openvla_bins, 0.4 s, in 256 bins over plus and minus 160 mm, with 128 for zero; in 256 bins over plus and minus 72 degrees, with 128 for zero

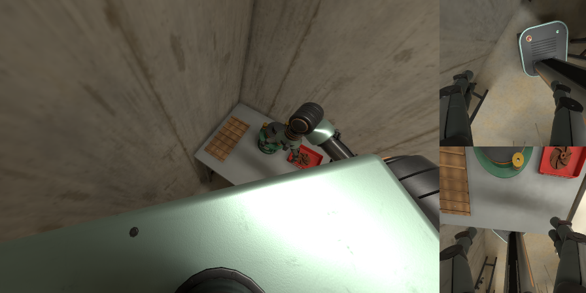R 251 22 634, 1 44 90, 90 38 -20, 124, tips 0 -71 145, 12 70 147, -12 70 146. L -272 451 686, 0 44 90, 100 4 -2, 126, tips 0 75 146, 12 -74 147, -12 -74 147. Base. Camera 867, 0 -44 -90

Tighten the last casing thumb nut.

done
